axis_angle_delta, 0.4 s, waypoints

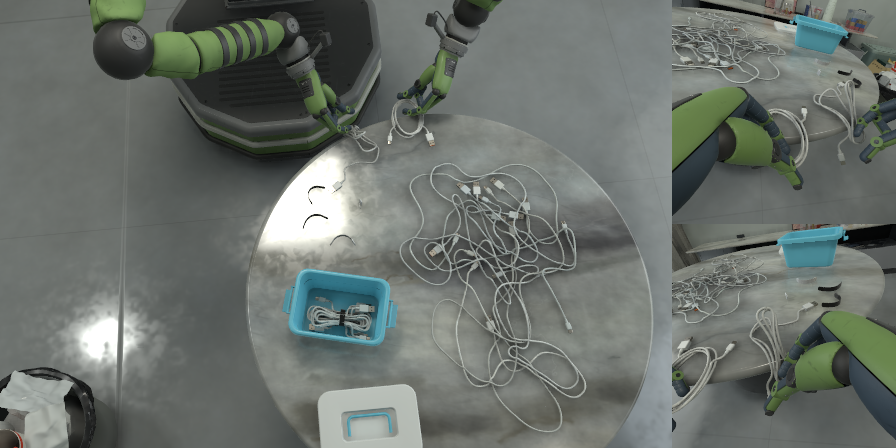R 421 182 470, 11 61 -79, 98 -18 0, 15, tips 17 18 147, 15 64 144, 6 33 82. L 393 320 470, 7 -67 -74, -99 -10 0, 12, tips 16 -20 147, 15 -62 144, 7 -33 82. Camera 1185 122 1777, -36 1 -93, 9 100 -3

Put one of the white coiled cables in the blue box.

right position: 0.1 0.0 0.0; rotation: 0.33 0.81 0.48 0.1; gripper: 1.8; thumb: -0.2 -0.1 0.0; index: 0.0 0.2 0.0; middle: 0.0 0.1 0.0
left position: 0.1 0.1 -0.1; rotation: -0.02 0.98 0.21 0.3; gripper: 1.7; thumb: -0.1 0.1 0.0; index: 0.0 -0.5 0.0; middle: 0.0 -0.1 -0.1
